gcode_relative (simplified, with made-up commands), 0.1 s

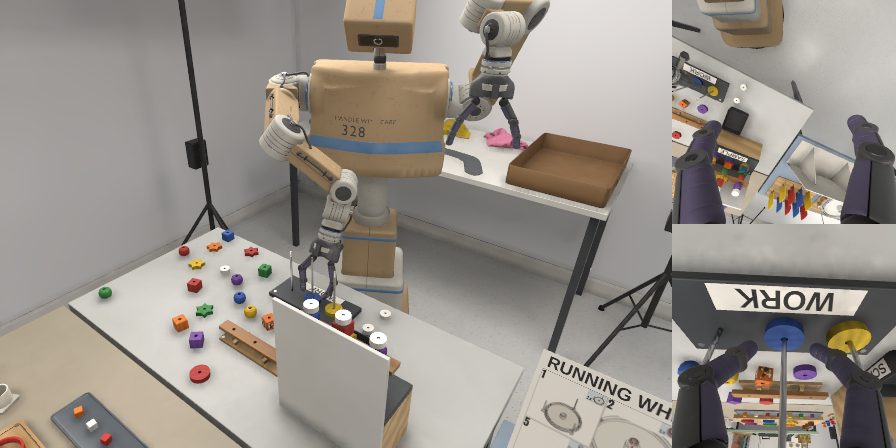R 412 -137 847, 38 -22 -90, 50 87 0, 53, tips 0 -35 146, 0 35 147. L 376 252 1284, 3 0 -100, -1 100 0, 126, tips 0 75 146, 0 -74 147. Base. Camera 1410 29 1630, -87 -9 -49, -11 99 1

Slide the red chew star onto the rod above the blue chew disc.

T1 G91 G1 X-8.2 Y0.9 Z9.5 A0.0 B0.0 C2.7 S58.1
